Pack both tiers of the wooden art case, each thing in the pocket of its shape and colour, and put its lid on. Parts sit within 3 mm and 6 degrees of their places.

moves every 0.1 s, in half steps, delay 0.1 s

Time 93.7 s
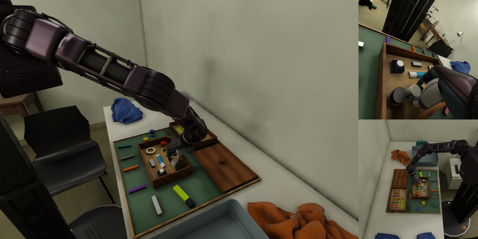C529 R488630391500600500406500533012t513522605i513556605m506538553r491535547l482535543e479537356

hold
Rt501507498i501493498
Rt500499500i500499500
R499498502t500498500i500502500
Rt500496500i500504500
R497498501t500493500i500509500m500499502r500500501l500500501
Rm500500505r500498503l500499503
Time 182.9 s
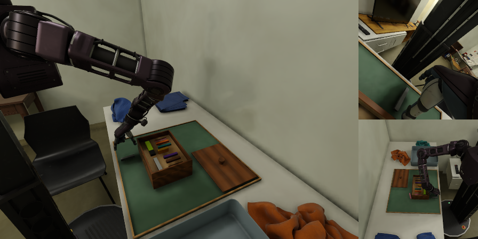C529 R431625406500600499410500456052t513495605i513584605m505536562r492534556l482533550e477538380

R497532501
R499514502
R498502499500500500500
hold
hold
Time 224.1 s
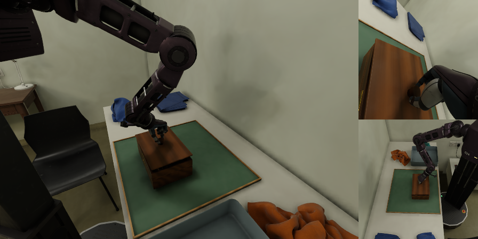C529 R473606400525597492533499594013t512522604i513556605m505538553r491535547l482535543e495512365

hold
hold
R498498499500502500500
R497500501t502513497r500501500
R497500501497504501500e497504492
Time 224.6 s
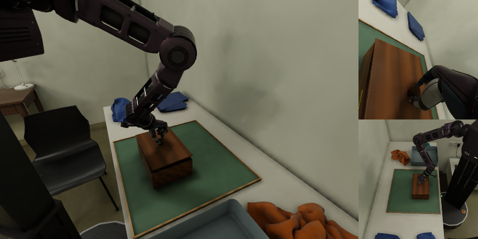C529 R474607400525597492533499594013t512522604i513556605m505538553r491535547l482535543e495512365

R497502501497504501500e498508478
R498502499500504500500e497510476
R500504500e496510487
R500506500
R497510501
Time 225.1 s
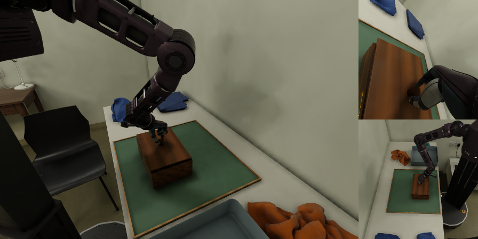C529 R474608399524597491536500593013t513522604i513556605m505538553r491536547l482535543e494514361

R497510501
R497508501
R497508501
R497512501
R500498500
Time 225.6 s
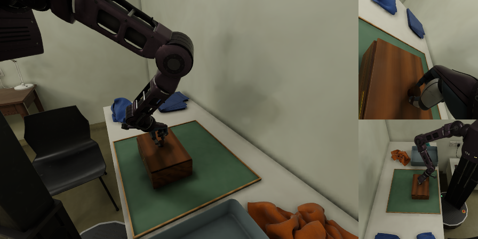C529 R474610400524597491536500593013t512522604i512556605m505538553r491536547l482535543e493516362

R500496500
hold
hold
hold
R496498500
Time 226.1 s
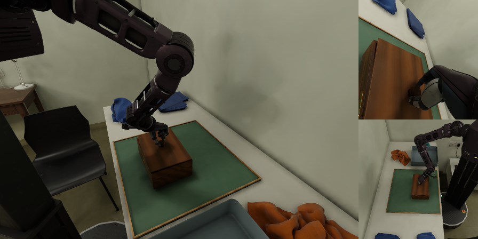C529 R474610400524597491536500593013t513521604i513556605m505538553r491536547l482535543e494515362

Rt500514496
R497498501500498500500
R497498501500496500500
R497498501500494500500
R497498501500494500500
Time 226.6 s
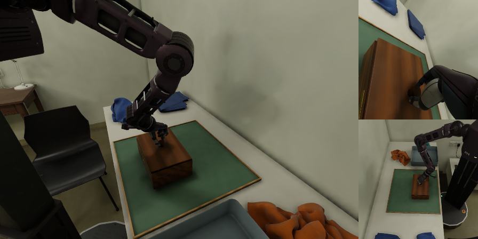C529 R473610400524597491534500594013t512522604i513556605m505538553r491536547l482535543e494515362

R497502501
R498506499
R497508501
R497508501
R497506501
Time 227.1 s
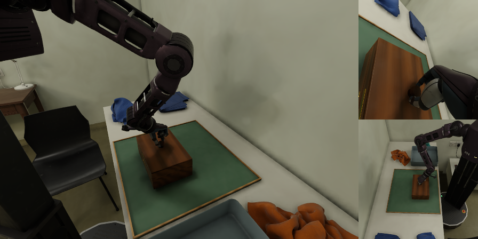C529 R473611400524597492532500595013t512522604i513556605m505538553r491536547l482535543e493516362

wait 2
Rt500507499i501494499
R498500499t501500500i500499500
Rt500498500i500502500
Rt500496500i500504500
Rt500492500i500508500m500499502r500500501l500500501
Ri500508500m500499506r500497503l500498504
Ri500504500m500498506r500498505l500499503
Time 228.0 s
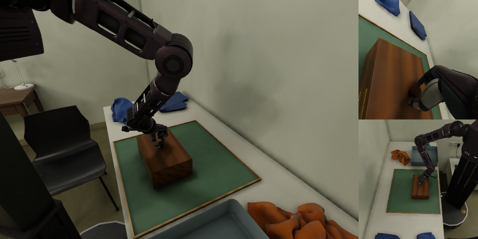C529 R473612400524597492532500595020t512517605i512561605m505537553r491536547l482535543e493516362

Rt500499500m500500506r500499503l501498503
R499494502t500492500i500507500m500500504r500500502l501500504
R499484502t500490500i500510500r500500502
R500470500m500500502
R498452499r500500502
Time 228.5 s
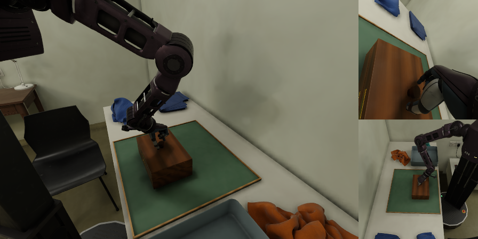C529 R474610400524597492532500595036t512506605i512573606m505536561r491534552l482533549e494514361

R501440494r500500502l500500501
R504434479
R511434458r500500502
R516436439r500500501
R520442423
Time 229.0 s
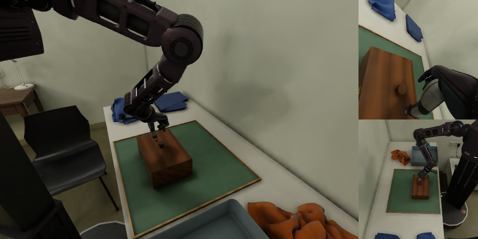C529 R475596396524597492532500595041t512503604i512576605m505536562r491534555l482533550e499505355

R519448415
R517456416
R516466427
R512476443
R508486463
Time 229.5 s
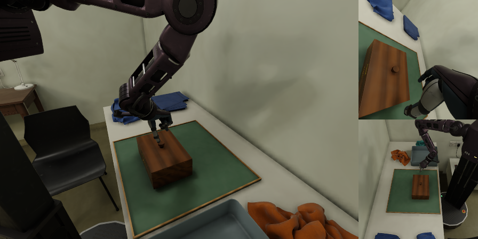C529 R480583376524597492532500595041t512503604i512576605m505536562r491534555l482533550e502489341

R504494479
hold
hold
hold
hold
hold
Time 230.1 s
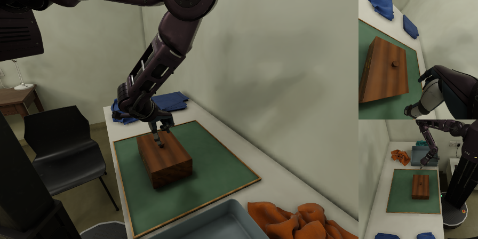C529 R481582370524597492532500595041t512503604i512576605m505536562r491534555l482533550e502486338

hold
R498500504
hold
hold
hold
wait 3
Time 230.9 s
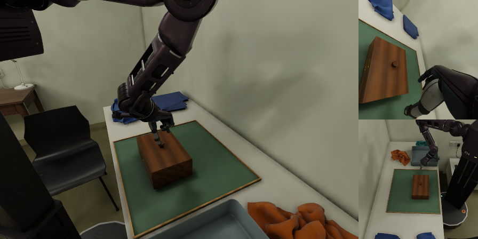C529 R481582371524597492532500595041t512503604i512576605m505536562r491534555l482533550e502486338

hold
hold
hold
hold
hold
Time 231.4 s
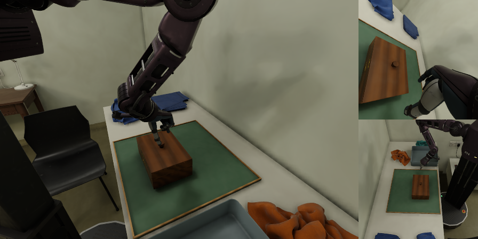C529 R481582371524597492532500595041t512503604i512576605m505536562r491534555l482533550e502486338

done
